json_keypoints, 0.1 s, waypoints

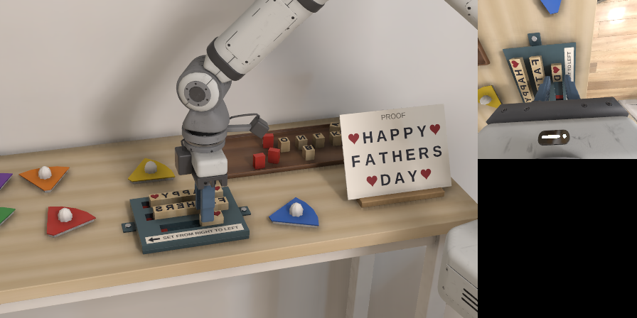R 456 433 46, 1 0 -100, -97 22 -1, 28. Base. Camera -492 886 743, 76 -41 -50, -47 -88 1
{"arm": {"points": [454.6, 432.0, 165.7, 478.9, 427.3, 45.9, 432.4, 437.9, 45.5]}, "base": [0.0, 0.0, 0.000]}

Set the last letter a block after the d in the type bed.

{"arm": {"points": [458.5, 419.2, 206.0, 482.7, 414.1, 86.2, 436.2, 424.7, 85.9]}, "base": [-0.2, 0.0, 0.000]}
